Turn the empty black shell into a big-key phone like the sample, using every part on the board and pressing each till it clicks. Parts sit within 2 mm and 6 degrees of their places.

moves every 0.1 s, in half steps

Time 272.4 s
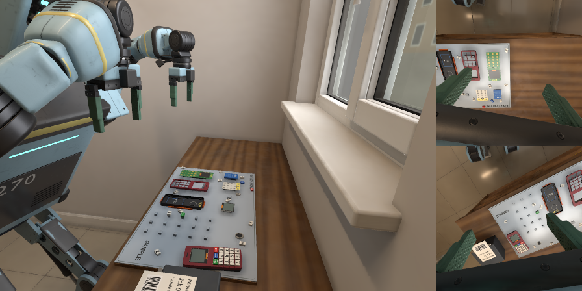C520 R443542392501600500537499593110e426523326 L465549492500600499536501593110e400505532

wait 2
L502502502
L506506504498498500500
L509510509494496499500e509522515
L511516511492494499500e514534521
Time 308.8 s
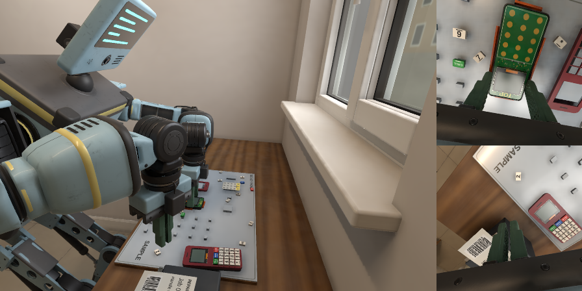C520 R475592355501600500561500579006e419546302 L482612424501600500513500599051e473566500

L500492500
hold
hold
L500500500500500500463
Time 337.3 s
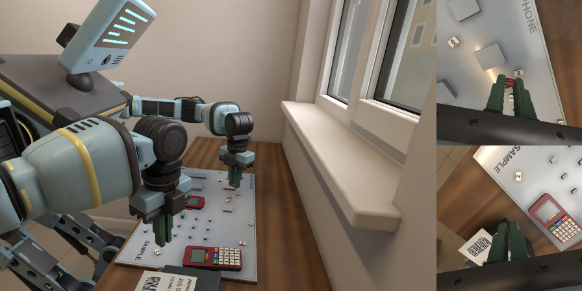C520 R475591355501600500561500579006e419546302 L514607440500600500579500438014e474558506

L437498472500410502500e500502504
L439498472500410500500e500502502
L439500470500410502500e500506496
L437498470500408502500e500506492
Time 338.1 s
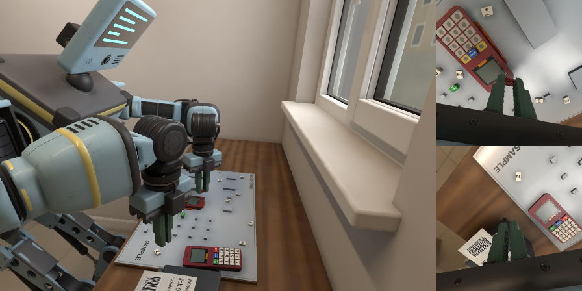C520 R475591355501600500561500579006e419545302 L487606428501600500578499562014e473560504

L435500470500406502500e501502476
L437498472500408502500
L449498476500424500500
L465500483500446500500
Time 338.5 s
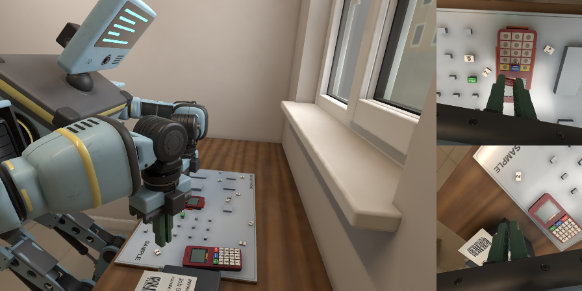C520 R475592355501600500561500579006e419545302 L474606422501600500526500597014e474561499

L480500489500470500500
hold
hold
hold
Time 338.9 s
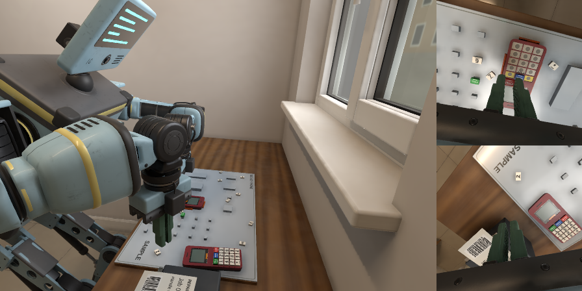C520 R475592355501600500561500579006e419545302 L471606421501600500513500599014e473562497

L500514502500500502500
L500526502
L500526502
L500518500
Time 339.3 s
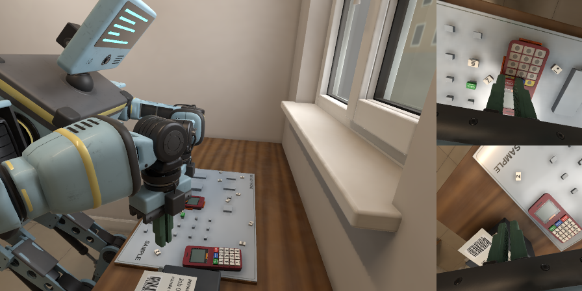C520 R475592355501600500561500579006e419545302 L471610421500600500513500599014e473564498

L500510500
L500504500500500500515
L500502500500500500505
hold
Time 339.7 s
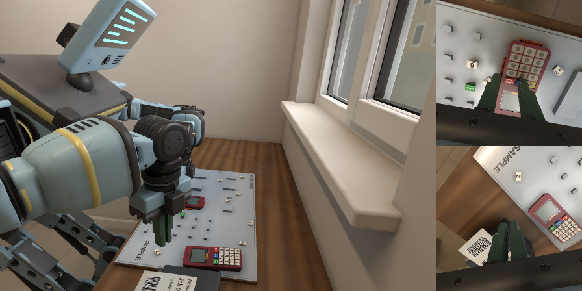C520 R475591355501600500561500579006e419545302 L471611421500600500513500599021e473565498

hold
L500500500
L500496500
L500494500
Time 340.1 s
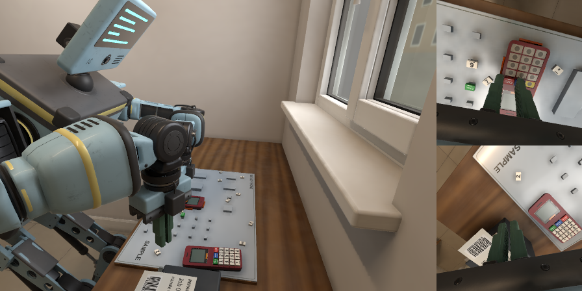C520 R475592355501600500561500579006e419545302 L471611421500600500513500599019e473565498

L500494500
hold
hold
hold
L500500500500500500487
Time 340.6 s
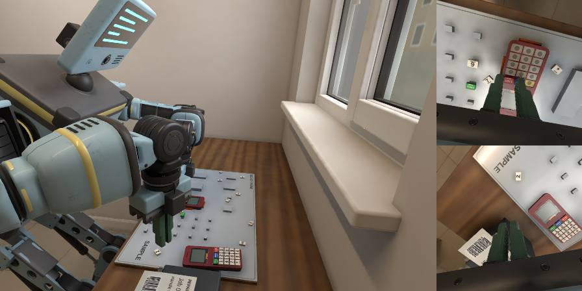C520 R475592355501600500561500579006e419545302 L471610421500600500513500599019e473564498

hold
hold
hold
L500502500
L500506500
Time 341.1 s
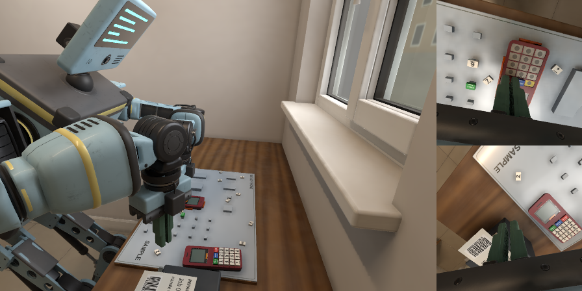C520 R475592355501600500561500579006e419545302 L471610421500600500513500599003e473564498

L500508500
L502508500
hold
L500506500
hold
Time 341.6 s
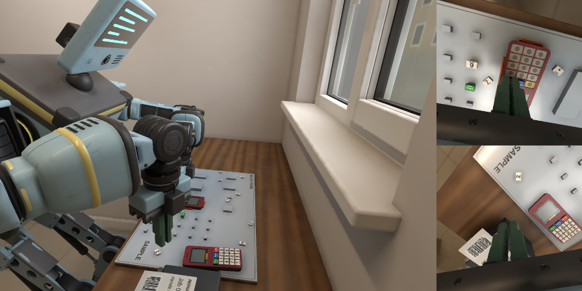C520 R475591355501600500561500579006e419545302 L471611421500600500513500599003e473565498

hold
L500492500
L500478504
L499476524500504498500
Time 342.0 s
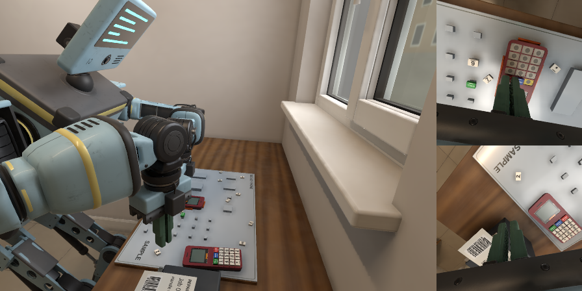C520 R475592355501600500561500579006e419546302 L471608422500600500513500599003e473564498

L496484552500508498513e500486550
L493494586500510500500e495492586
L492498614500514500500
L489502626500516500500
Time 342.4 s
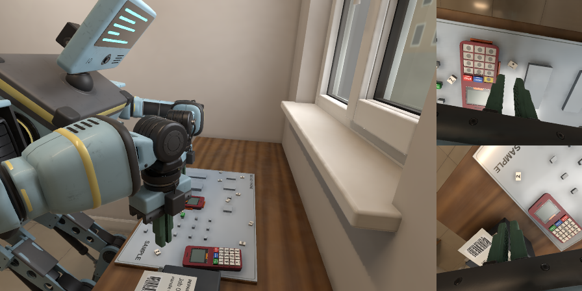C520 R475592355501600500561500579006e419545302 L470607442501600500522500598016e472563515

L487502628500516500500
L489502630502516502500
L489502630502516502500e439492624
L489502628502518500500e427488621
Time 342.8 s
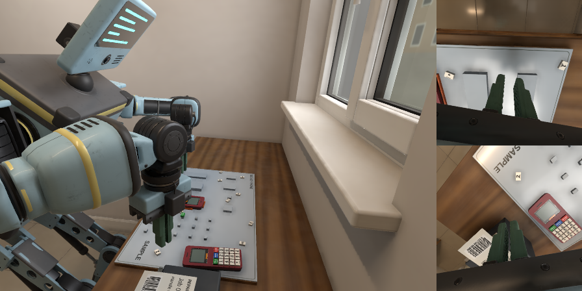C520 R475592355501600500561500579006e419545302 L467608469500600500533500594016e462563542

L489502624502516500500e418486613
L490502598500512500500e425492585
L493502570500510500500
L497500536
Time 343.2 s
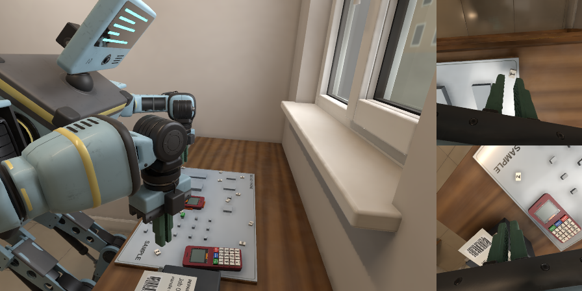C520 R475591355501600500561500579006e419545302 L466608488501600499542500591016e446561562

hold
hold
hold
L502518500
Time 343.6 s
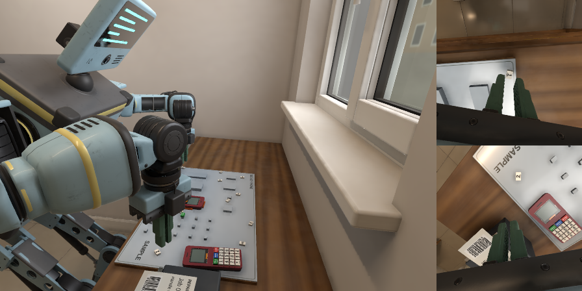C520 R475592355501600500561500579006e419545302 L466608488501600500542500591016e445561563

L502532500502500502500
L500532500
L500522498
L500514500
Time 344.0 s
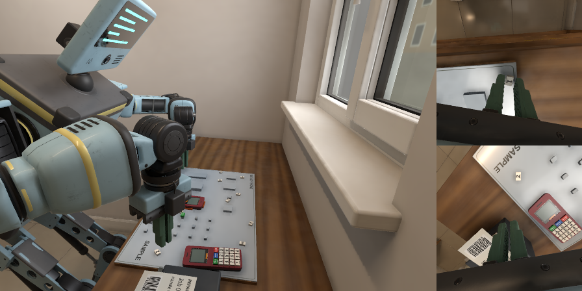C520 R475592355501600500561500579006e419545302 L466614488500600501542500591016e445563562

L500506500
hold
L500500500500500498492
hold
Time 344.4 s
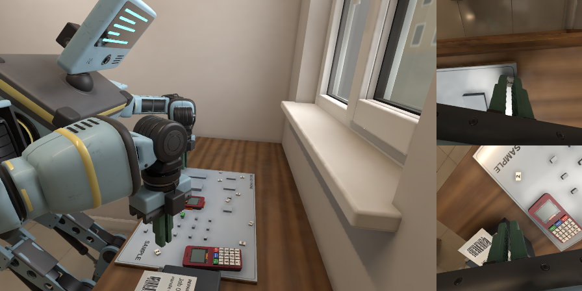C520 R475592355501600500561500579006e419545302 L466614488501600501542499591009e445564562

hold
hold
L500500500500498500497
hold
hold
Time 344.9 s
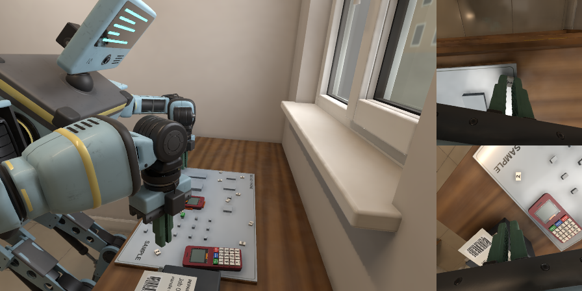C520 R475592355501600500561500579006e419545302 L466614488501600501541499591009e444564562

L500482500
L500464496500504502500
L501464478500514502500
L504478454500528500500
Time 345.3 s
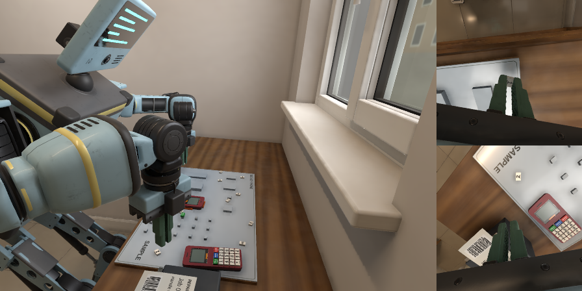C520 R475591355501600500561500579006e419545302 L466608485500600501547500588009e447562561

L507488424500546500500e560498438
L508494402500560500500e573498413
L506496392500568500500e572502401
L506498388500570502500e564504394
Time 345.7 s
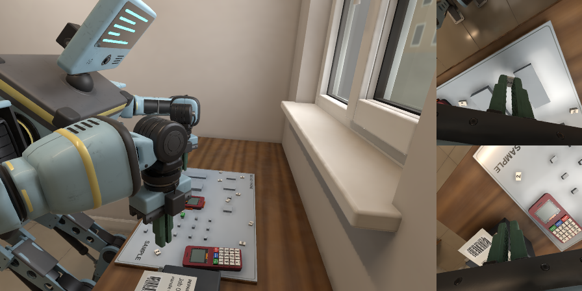C520 R475592355500600500561500579006e419546302 L467607465500600501581499559009e461562544

L506496388500570500500e554502392
L506498388498570500500e544498392
L508498390498568500500
L508496394498564500500
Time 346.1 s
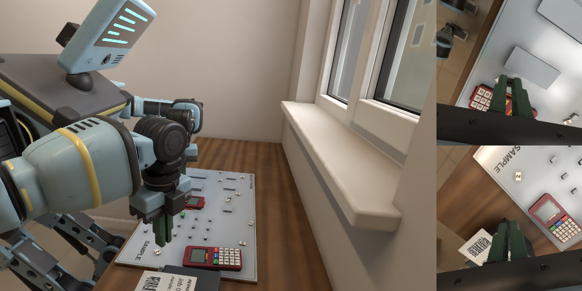C520 R475592355501600500561500579006e419545302 L469607441500600501599500511009e471562520

L505496414498554500500
L504498442500538500500
L503500472500518500500
hold
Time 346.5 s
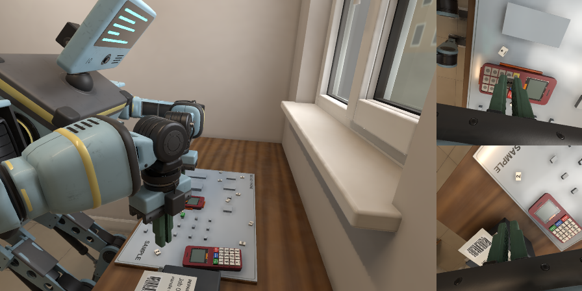C520 R475592355501600500561500579006e419545302 L470606430500600501599500487009e473561506

L500500500
L500500502498500498500
L500500500
L500500500500500500500
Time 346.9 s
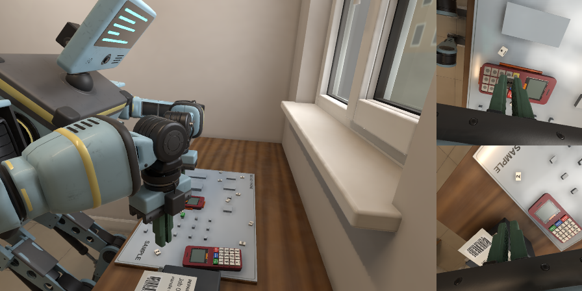C520 R475591355501600500561500579006e419545302 L470606430501600500599499487009e473561507

hold
L500502500
L500512500
L500522500
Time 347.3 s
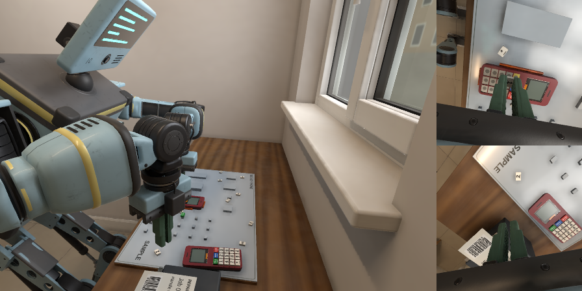C520 R475592355501600500561500579006e419545302 L470608430500600501599500487009e473562507

L500524500
L500518500
L500510500
L500504500500500500505
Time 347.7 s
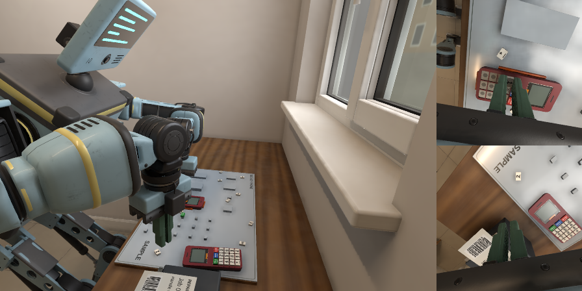C520 R475592355501600500561500579006e419545302 L470611430500600501599500487010e473564507

hold
hold
L500496498
L500494498
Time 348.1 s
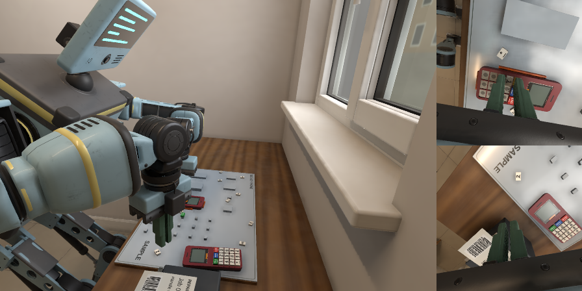C520 R475592355501600500561500579006e419545302 L470611430500600501599500487014e473564507

L500494500
hold
hold
hold
L500500500500500500492
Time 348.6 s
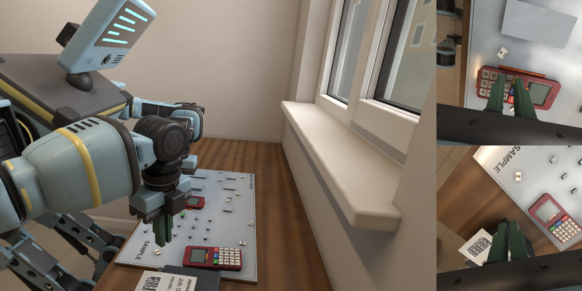C520 R475592355501600500561500579006e419545302 L470610430500600501599500487014e473564507

hold
hold
hold
L500502500
L500506500
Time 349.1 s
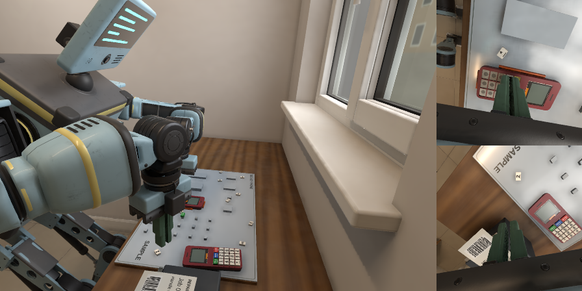C520 R475592355501600500561500579006e419545302 L470610430500600501599500487003e473564507

L500510500
L500508500
L500506500
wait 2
L500492500
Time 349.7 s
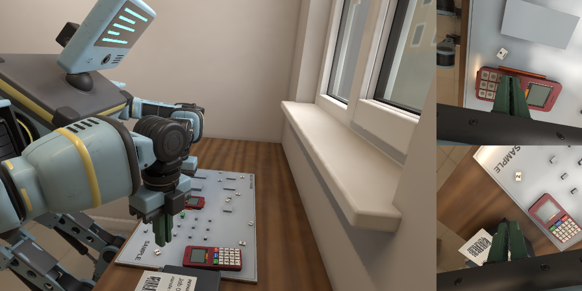C520 R475592355501600500561500579006e419545302 L470611430500600501599500487003e473564507

L504478500
L522476505500502500500
L546484510500504500518e502482510
R500500500 L579494517500508500500e502482512
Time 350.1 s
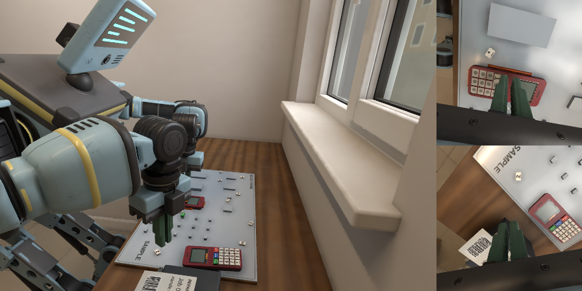C520 R475592355501600500561500579006e419545302 L477607431500600501599500485014e473562508

L605498522500510500500
L617500524500512500500
L619502524498512500500
L617502524498512500500
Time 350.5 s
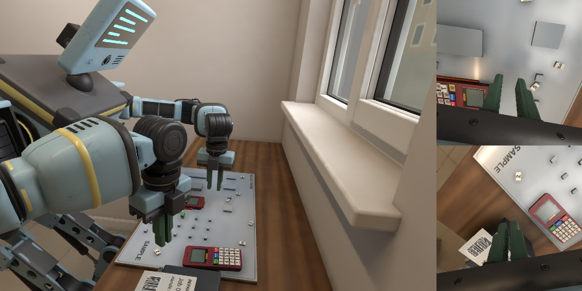C520 R475591355501600500561500579006e419546302 L501607436499600500597501477021e473560508

L613502524500510498500
L591502519500508498500
L564502512500506498500e501488476
L532500505500504498500
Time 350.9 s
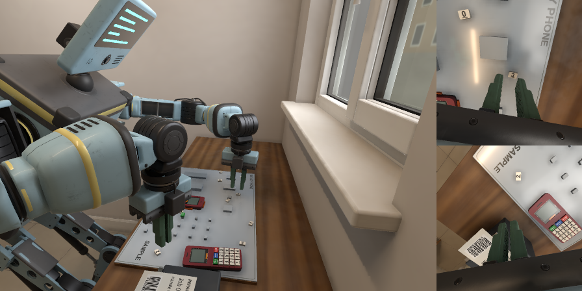C520 R475591355501600500561500579006e419545302 L519607440500600501596500471021e474558503

L512498500
hold
hold
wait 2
L500518500
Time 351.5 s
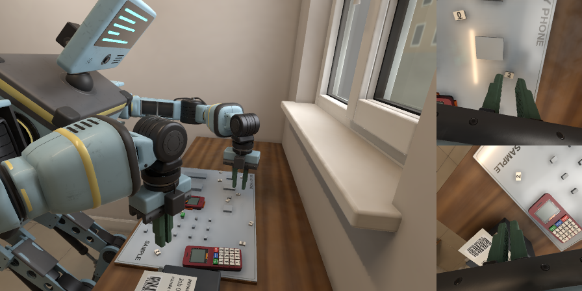C520 R475592355501600500561500579006e419545302 L519607440500600501596500471021e474558502

L500532500500502500500
L500534500
L500522500
L500514500
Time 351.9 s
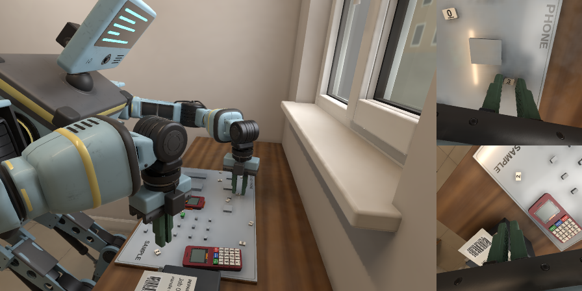C520 R475592355501600500561500579006e419545302 L520613440500600500595500470021e473561502

hold
hold
L498500500500500500489
hold
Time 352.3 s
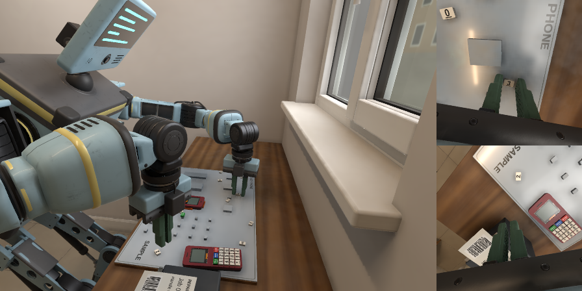C520 R475592355501600500561500579006e419545302 L519614440500600500595500470017e473561502

L500500500
hold
hold
L500500500500500500495
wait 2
L500480500
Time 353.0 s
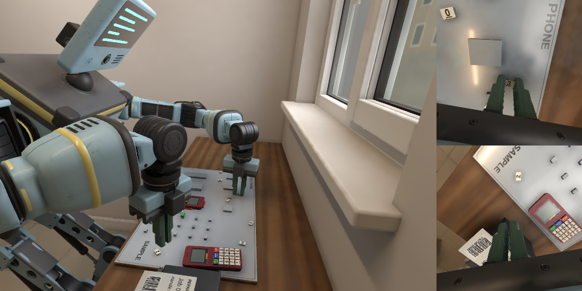C520 R475592355501600500561500579006e419545302 L519614440500600500595500470014e473562502

L496464498500502500500
L478464491500518500500
L453478482500538500500
L419486471500564500500e499492520
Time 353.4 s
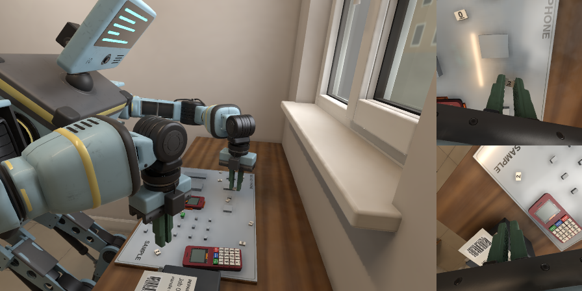C520 R475592355501600500561500579006e419545302 L516608439500600501592500462014e474559504

L393492460500584500500e499496514
L380496455500594500500e500500504
L378498455500596502500e500502492
L380496455500596502500
